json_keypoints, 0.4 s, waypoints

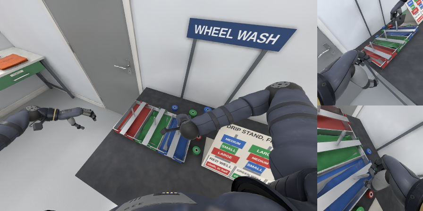R 421 -180 139, 4 -16 -99, 100 -7 6, 17, tips 15 24 124, 15 70 126, 7 43 74, -10 40 66, -21 39 59. L 504 343 166, -10 -34 -93, -50 83 -25, 60, tips 15 -9 124, 21 -84 125, 4 -84 125, -13 -84 122, -27 -86 109. Base. Head -8 50. Camera 127 -10 711, 64 -9 -77, -14 -99 0
{"right": {"points": [416.0, -160.3, 256.9, 402.6, -178.7, 137.6, 439.9, -181.4, 139.7], "thumb": [14.8, 24.2, 124.2], "index": [15.1, 69.8, 125.6], "middle": [6.7, 43.4, 73.8], "ring": [-10.0, 40.0, 65.8], "little": [-21.2, 39.4, 59.1]}, "left": {"points": [516.0, 383.7, 278.6, 483.5, 375.7, 156.6, 523.8, 309.4, 176.4], "thumb": [14.6, -9.0, 124.0], "index": [21.3, -84.2, 125.0], "middle": [4.3, -84.0, 125.2], "ring": [-12.7, -84.5, 121.7], "little": [-27.1, -86.4, 108.7]}, "base": [0.0, 0.0, 0.000], "head": [-0.138, 0.873]}

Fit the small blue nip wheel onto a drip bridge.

{"right": {"points": [416.4, -160.3, 288.8, 402.9, -178.8, 169.5, 440.5, -181.5, 171.6], "thumb": [15.0, 24.3, 124.2], "index": [15.0, 69.6, 125.6], "middle": [6.6, 43.5, 73.8], "ring": [-10.1, 39.9, 65.8], "little": [-21.6, 39.4, 58.4]}, "left": {"points": [516.0, 383.6, 278.6, 483.6, 375.5, 156.6, 523.7, 309.6, 176.4], "thumb": [14.6, -9.1, 124.0], "index": [21.3, -84.3, 124.9], "middle": [4.4, -84.1, 125.2], "ring": [-12.6, -83.8, 121.7], "little": [-27.1, -85.6, 109.3]}, "base": [0.2, 0.0, 0.000]}
